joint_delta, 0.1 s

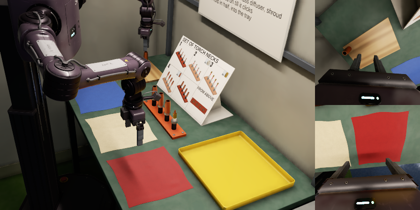R joints 79 60 -94 115 -80 -11 115, 400 -242 161, 0 0 -100, 49 -87 0, 110. L joints 91 90 -110 85 -70 2 79, 356 573 145, 0 0 -100, -10 -100 0, 38. Torso joints 852. Base. Camera 550 -1287 970, -5 84 -54, 100 8 3

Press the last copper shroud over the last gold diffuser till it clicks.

L481483505397509535422500 B500500500
